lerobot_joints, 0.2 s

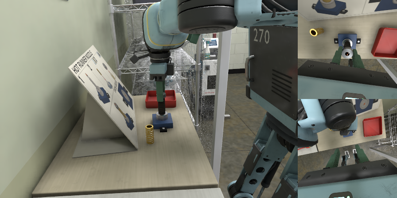R joints 107 22 -75 132 90 -104 109, 298 -61 295, 35 0 -94, 0 -100 0, 48. L joints 99 2 -104 86 93 -77 70, 402 -62 109, 1 0 -100, -23 -97 0, 30. Torso joints 519. Base. Camera 440 609 375, 1 -93 -38, -100 2 -6
{"right_j1.pos": 106.9, "right_j2.pos": 22.4, "right_j3.pos": -75.3, "right_j4.pos": 132.5, "right_j5.pos": 90.2, "right_j6.pos": -104.4, "right_j7.pos": 109.0, "right_grip.pos": 44, "left_j1.pos": 99.4, "left_j2.pos": 1.6, "left_j3.pos": -103.8, "left_j4.pos": 85.8, "left_j5.pos": 92.9, "left_j6.pos": -76.6, "left_j7.pos": 70.3, "left_grip.pos": 28, "t1.pos": 519.0, "forward.pos": 0.0, "left.pos": 0.0, "turn_left.pos": 0.0}

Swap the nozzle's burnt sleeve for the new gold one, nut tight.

{"right_j1.pos": 106.8, "right_j2.pos": 22.4, "right_j3.pos": -75.4, "right_j4.pos": 132.5, "right_j5.pos": 90.1, "right_j6.pos": -104.4, "right_j7.pos": 109.0, "right_grip.pos": 44, "left_j1.pos": 99.9, "left_j2.pos": 1.4, "left_j3.pos": -104.2, "left_j4.pos": 85.5, "left_j5.pos": 94.2, "left_j6.pos": -76.2, "left_j7.pos": 96.3, "left_grip.pos": 1, "t1.pos": 519.6, "forward.pos": 0.0, "left.pos": 0.0, "turn_left.pos": 0.0}
